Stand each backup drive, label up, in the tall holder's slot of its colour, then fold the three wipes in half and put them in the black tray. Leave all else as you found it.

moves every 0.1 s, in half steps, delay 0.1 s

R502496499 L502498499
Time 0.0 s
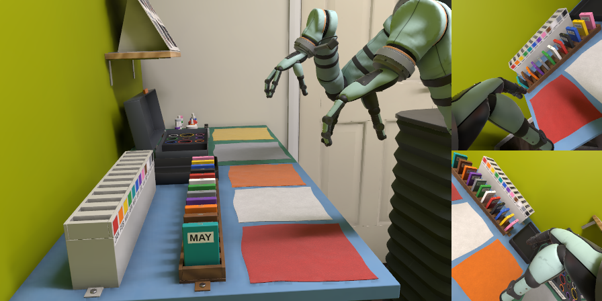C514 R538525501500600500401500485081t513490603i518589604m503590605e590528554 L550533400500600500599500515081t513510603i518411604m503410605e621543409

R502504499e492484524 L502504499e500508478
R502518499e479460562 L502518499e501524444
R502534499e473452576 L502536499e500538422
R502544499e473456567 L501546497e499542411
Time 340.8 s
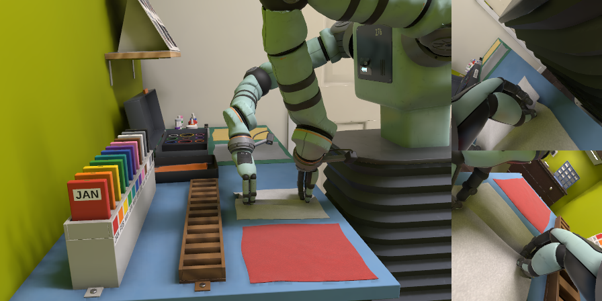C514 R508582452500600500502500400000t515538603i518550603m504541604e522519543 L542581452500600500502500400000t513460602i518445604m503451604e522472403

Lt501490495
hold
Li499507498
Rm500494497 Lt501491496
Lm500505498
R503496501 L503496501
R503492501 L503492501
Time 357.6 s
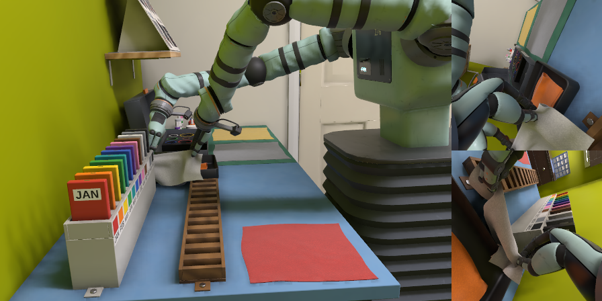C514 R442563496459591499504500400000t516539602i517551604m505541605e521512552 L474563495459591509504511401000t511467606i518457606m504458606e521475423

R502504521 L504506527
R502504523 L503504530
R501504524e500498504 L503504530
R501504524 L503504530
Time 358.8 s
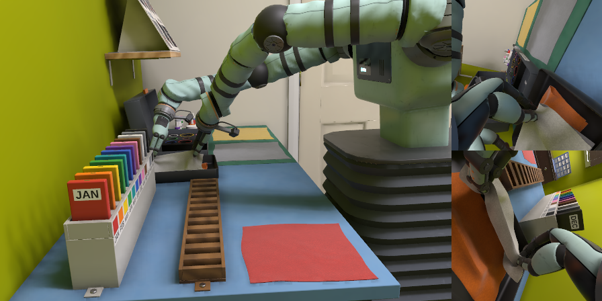C514 R441568513459591499504500400000t516539602i517551604m505541605e524514558 L473568515459591509504511401000t511467606i518457606m504458606e523487438

R502506517 L504506518
R503506516 L504506518e509526518
R503506514 L504506518
R503506514 L504506513501500502500
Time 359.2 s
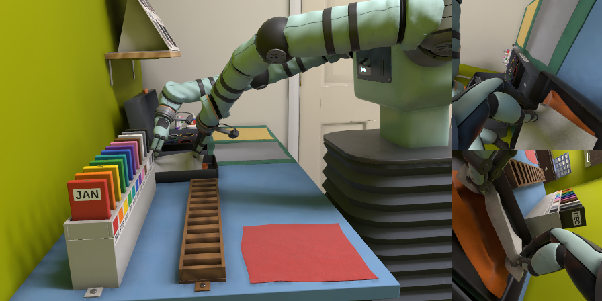C514 R441570518459591498504500400000t516539602i517551604m505541605e525515558 L473570519459591509504511401000t511467606i518457606m504458606e525492441

L504502507
hold
hold
hold
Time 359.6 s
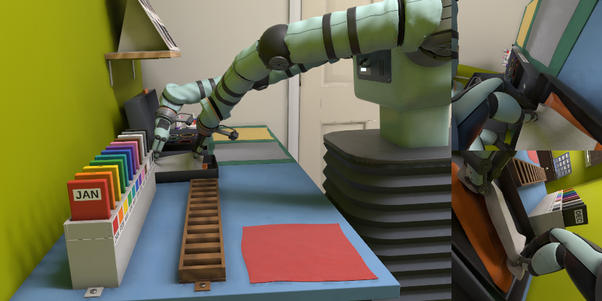C514 R441571520459591498504500400000t516539602i517551604m505541605e525515558 L473571522459591509504512401000t511467606i518457606m504458606e526495443

hold
L505496497
R503498501 L505498497
R503500505 L506500504
R503502510 L507502510
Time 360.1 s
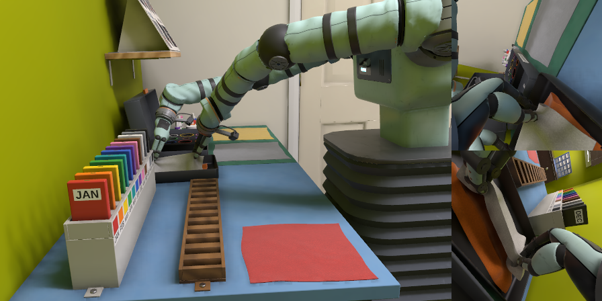C514 R441571520459591498504500400000t516539602i517551604m505541605e525515558 L473571522459591509504512401000t511467606i518457606m504458606e526495443

R502504513 L506504513
R503506510 L505504511
R502506508 L504504509
R502506508 L504504507
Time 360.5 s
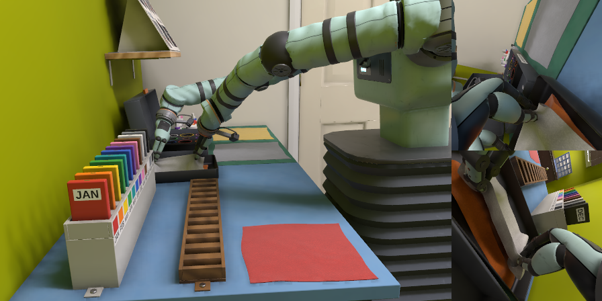C514 R440573522459591498504500400000t516539602i517551604m505541605e525516558 L473573524459591509504512401000t511467606i518457606m504458606e528499446

R503504505 L504506505e510534502
R504504505 L506506504
R504504503 L505504502
R503506501 L504504500
